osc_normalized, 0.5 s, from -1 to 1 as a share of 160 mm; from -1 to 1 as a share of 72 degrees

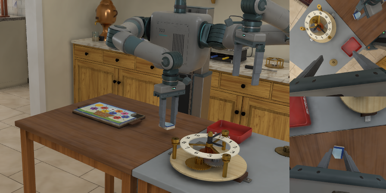R 567 239 50, 0 0 -100, 93 -36 0, 47. L 529 524 282, 0 0 -100, -67 -74 0, 125. Base. Camera 1874 923 607, -82 -50 -29, -53 85 4

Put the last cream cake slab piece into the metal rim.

[-0.177, -0.498, -0.001, -0.001, 0.002, 0.595, 0.35, 0.000, 0.000, 0.000, 0.000, 0.000, 0.000, -0.96, 0.000, 0.000, 0.000]
